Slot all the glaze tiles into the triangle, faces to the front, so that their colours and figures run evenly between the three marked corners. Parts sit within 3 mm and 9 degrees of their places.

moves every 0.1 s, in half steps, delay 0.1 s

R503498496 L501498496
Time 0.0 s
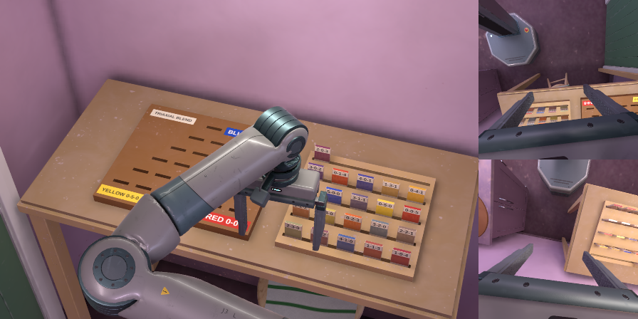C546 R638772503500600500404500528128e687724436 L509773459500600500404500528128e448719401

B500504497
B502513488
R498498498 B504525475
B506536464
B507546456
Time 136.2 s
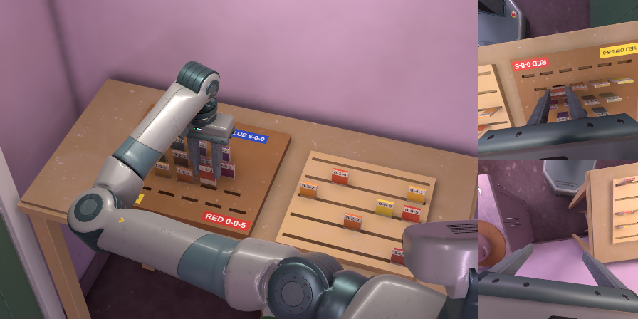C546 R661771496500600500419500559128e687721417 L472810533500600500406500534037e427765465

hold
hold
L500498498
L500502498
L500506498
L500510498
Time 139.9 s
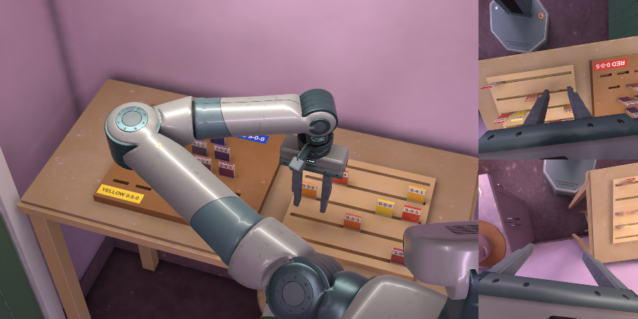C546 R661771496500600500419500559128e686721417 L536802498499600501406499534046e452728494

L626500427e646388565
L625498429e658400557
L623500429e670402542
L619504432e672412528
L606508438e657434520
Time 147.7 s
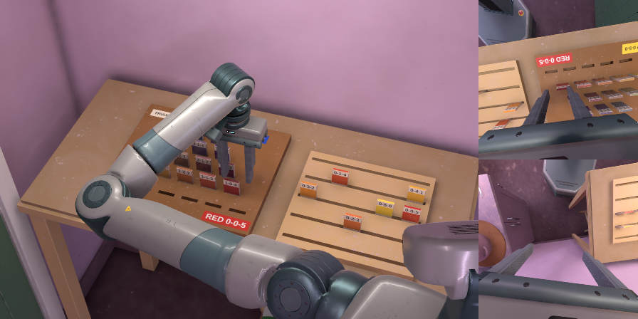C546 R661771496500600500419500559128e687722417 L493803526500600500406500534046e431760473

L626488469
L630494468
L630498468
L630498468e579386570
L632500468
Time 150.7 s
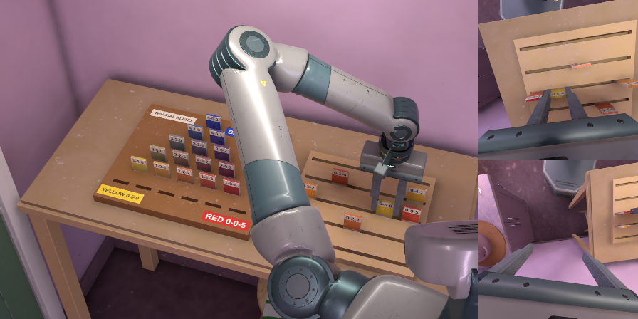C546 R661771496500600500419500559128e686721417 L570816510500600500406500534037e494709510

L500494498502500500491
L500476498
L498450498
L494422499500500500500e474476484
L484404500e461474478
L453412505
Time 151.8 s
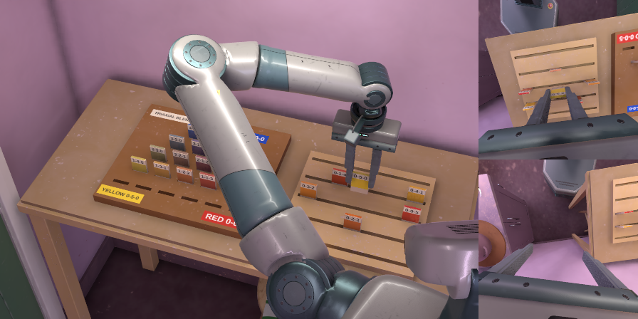C546 R661771496500600500419500559128e686721417 L546796515501600500406501534037e464711498

L372498522
L372500522
L372500522
L370500522
L370500522
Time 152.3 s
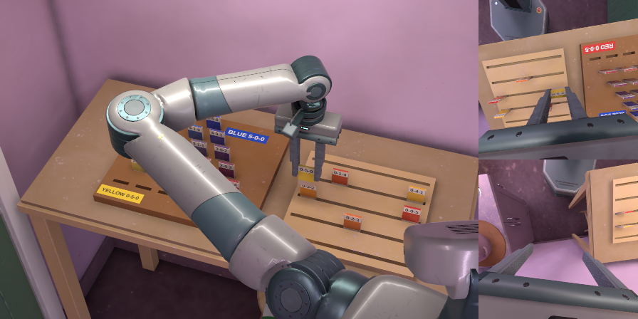C546 R661771496500600500419500559128e687721417 L521796519501600500406501534037e440736485

L370500522
L370498522e467620451
L372498522e473594452
L374498522e478560456
L376498521e472528454
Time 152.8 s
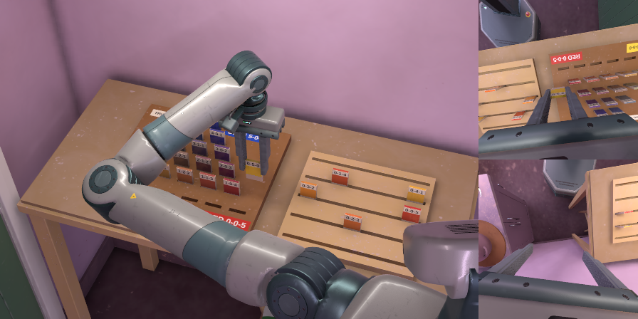C546 R661771496500600500419500559128e687722417 L490796526502600500406501534037e432763473

L374498520e469506451
L372498522e469496451
L369496524e474490458
L369496524e477490462
L369496524e482488471
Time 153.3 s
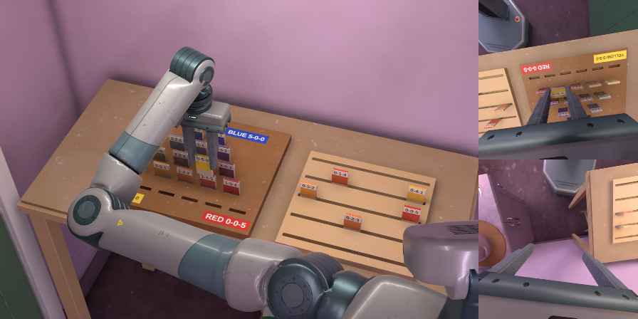C546 R661771496500600500419500559128e687721417 L462796531501600500406501534037e425764462

L369496524e487492478
L369496524e492492487
L369498524e496490497
L374508522e497490495
L380520523
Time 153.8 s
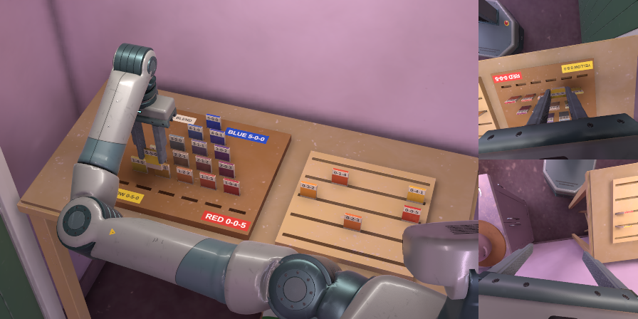C546 R661771496500600500419500559128e687722417 L434797536502600499406502534037e423763459

L407540517
L438558511
L467560505
L486548502
L496526499
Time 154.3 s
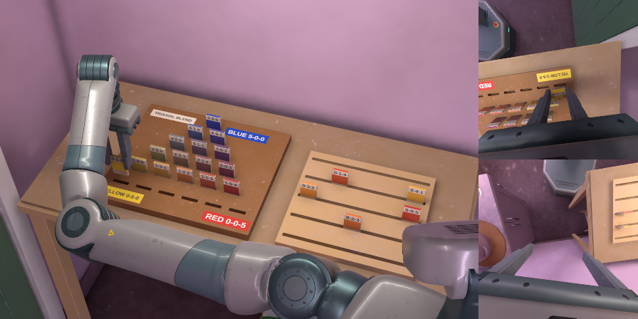C546 R661771496500600500419500559128e687722417 L420807539500600500406500534037e423764457

L500510498
hold
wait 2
L500498498
L498502498
L499506496
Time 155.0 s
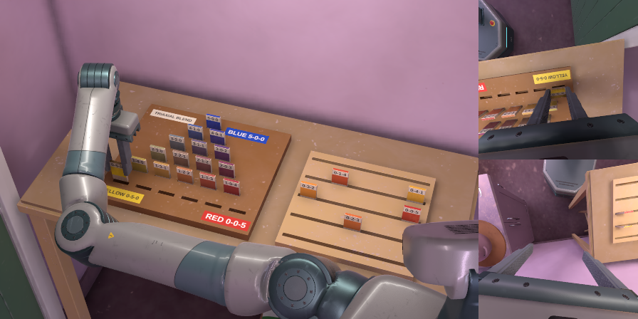C546 R661771496500600500419500559128e687721417 L420810539500600500406500534037e422765457

L499510496
L501512496
L500512498
L500510498
L500510498
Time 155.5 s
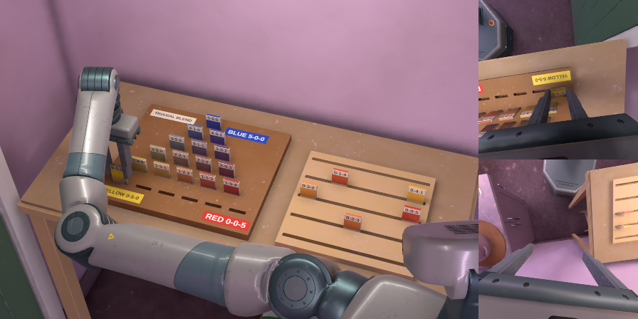C546 R661771496500600500419500559128e687721417 L420813539500600500406500534037e422766456

L501510496
L501510496
L501506496
L500502498
hold
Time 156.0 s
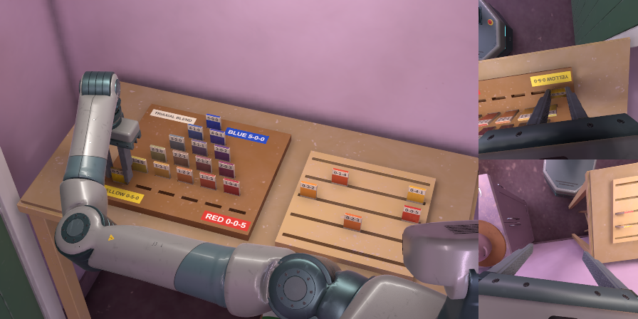C546 R661771496500600500419500559128e687721417 L420815539500600500406500534037e422767456

hold
L500500498500500500510
L500500498500500500509
hold
hold
L501486496
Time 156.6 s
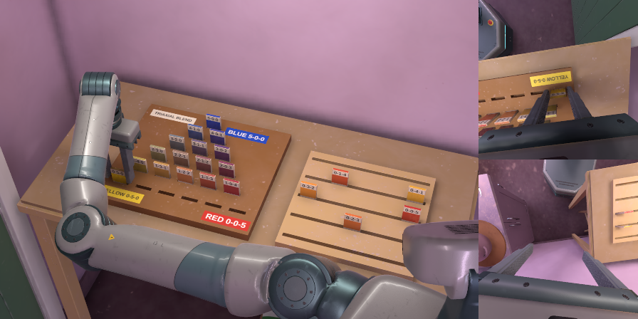C546 R661771496500600500419500559128e687722417 L420816539500600500406500534046e422766456

L501466496
L507446497
L519434497
L544436492
L580452489
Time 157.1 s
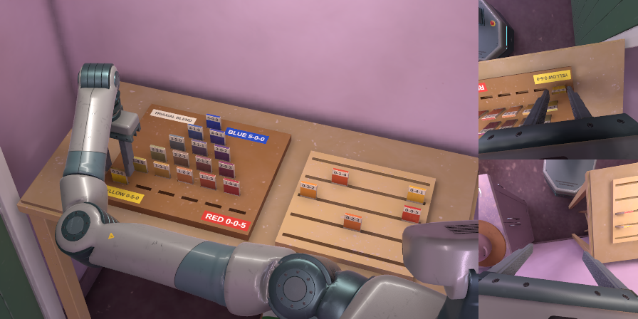C546 R661771496500600500419500559128e687721417 L423806539500600500406500534046e423765458

L609470485
L626486484
L632494480e506494515
L634496481e507486519
L634498481e509482523
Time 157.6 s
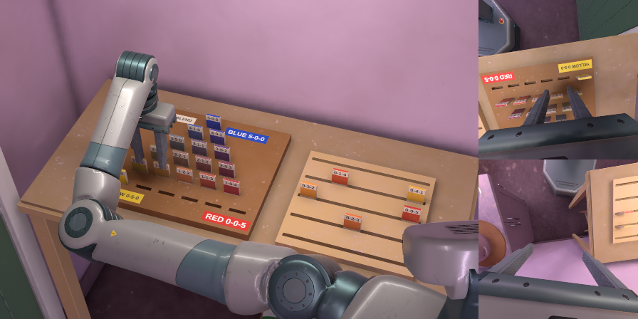C546 R661771496500600500419500559128e687722417 L449802536499600500406499534046e424765460

L634498481e514478532
L636498481e517472539
L636498481e518462543
L636498481
L634500481
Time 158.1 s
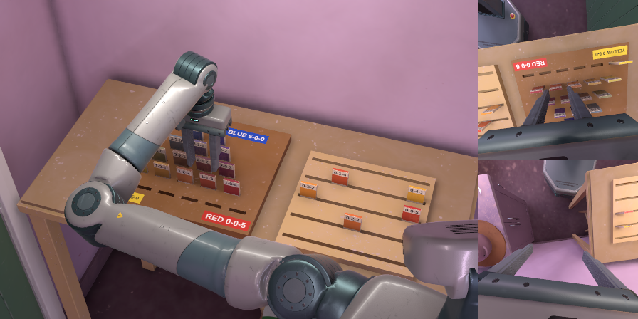C546 R661771496500600500419500559128e687722417 L479802532499600500406499534046e428758468

L634498481
L634498481
L634498481
L636498481
L636498481e572412573
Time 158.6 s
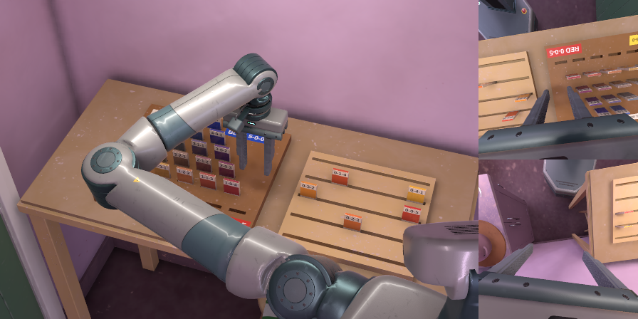C546 R661771496500600500419500559128e687722417 L505802529499600500406499534046e438744483

L636498481e581408572
L634496483e591406570
L634498481
L634498481e612408562
L636498481e623414558
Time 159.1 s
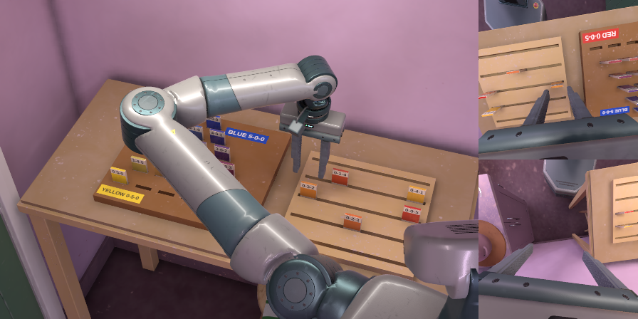C546 R661771496500600500419500559128e687721417 L534802526499600500406499534046e458724498

L636498483e628424553
L636498483e637424544
L636500483e642430536
L636498481e641446530
L632500482
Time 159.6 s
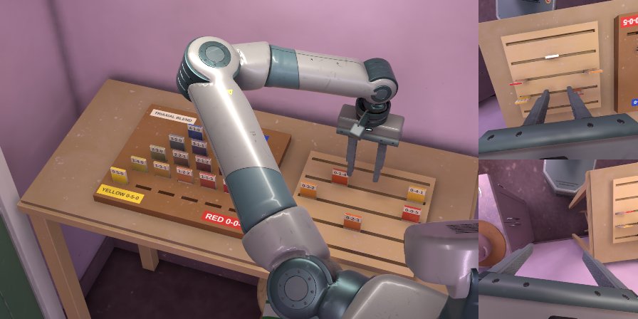C546 R661771496500600500419500559128e687721417 L564802522499600500406499534046e488707507

L624504483
L605508485
L574516488
L544518492
hold
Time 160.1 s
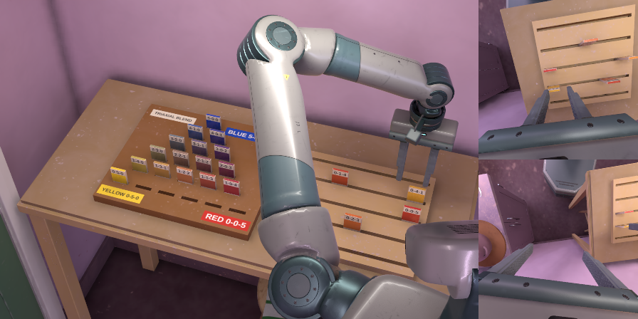C546 R661771496500600500419500559128e686721417 L587804519499600500406499534046e510704510

L507504497
hold
hold
L500518498
L500540498
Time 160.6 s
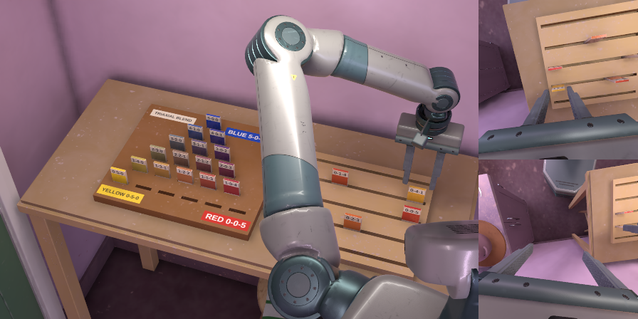C546 R661771496500600500419500559128e686721417 L589806519500600500406500534046e510705511

L500554498
L502550498e514532514
L500534498
hold
hold
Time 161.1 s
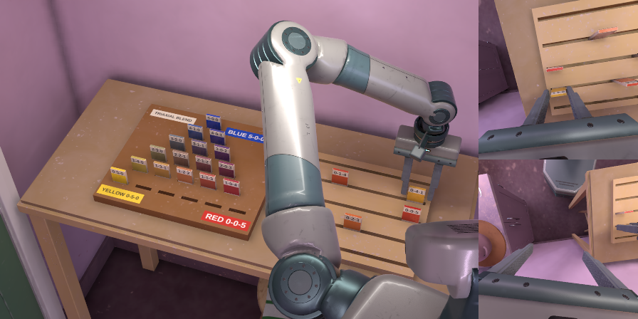C546 R661771496500600500419500559128e687721417 L589816519500600500406500534046e512710513

L501496496502500500483
hold
hold
L500498498
L500494498
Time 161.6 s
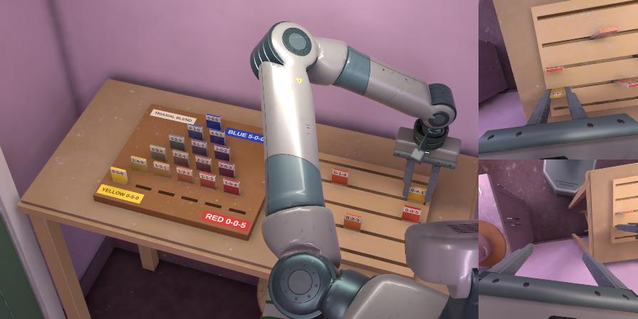C546 R661771496500600500419500559128e687721417 L589816519500600500406500534037e513710513

L500474498500500500491
L498450498
L492420497
L480404497
L449412501e436474481
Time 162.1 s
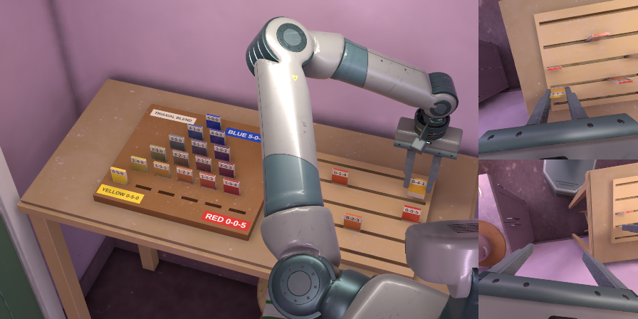C546 R661771496500600500419500559128e687721417 L587804519500600501406500534037e509704510

L417434504
L388464508
L373484510
L369494510
L367498509e375546470
